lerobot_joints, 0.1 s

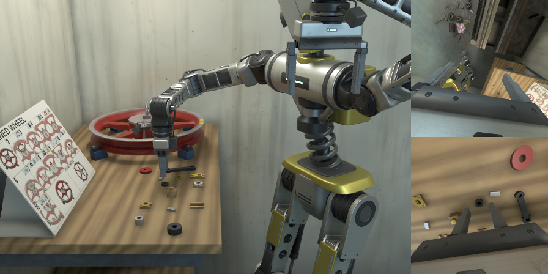R joints 56 60 -67 110 -108 89 77, 403 -273 52, 0 0 -100, -50 -87 0, 43. L joints 161 60 -126 95 -56 115 -85, 340 351 433, 0 0 -100, 89 -46 0, 110. Torso joints 466. Base. Camera 930 961 616, -46 -83 -32, -87 49 -1
{"right_j1.pos": 56.0, "right_j2.pos": 59.6, "right_j3.pos": -67.1, "right_j4.pos": 109.7, "right_j5.pos": -108.1, "right_j6.pos": 89.0, "right_j7.pos": 76.7, "right_grip.pos": 39, "left_j1.pos": 160.6, "left_j2.pos": 60.2, "left_j3.pos": -125.8, "left_j4.pos": 95.1, "left_j5.pos": -55.5, "left_j6.pos": 115.3, "left_j7.pos": -85.5, "left_grip.pos": 100, "t1.pos": 465.8, "forward.pos": 0.0, "left.pos": 0.0, "turn_left.pos": 0.0}

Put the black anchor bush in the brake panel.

{"right_j1.pos": 55.5, "right_j2.pos": 59.2, "right_j3.pos": -67.4, "right_j4.pos": 109.5, "right_j5.pos": -108.6, "right_j6.pos": 88.4, "right_j7.pos": 76.9, "right_grip.pos": 39, "left_j1.pos": 160.6, "left_j2.pos": 60.2, "left_j3.pos": -125.8, "left_j4.pos": 95.1, "left_j5.pos": -55.5, "left_j6.pos": 115.3, "left_j7.pos": -85.5, "left_grip.pos": 100, "t1.pos": 465.8, "forward.pos": 0.1, "left.pos": 0.0, "turn_left.pos": 0.0}
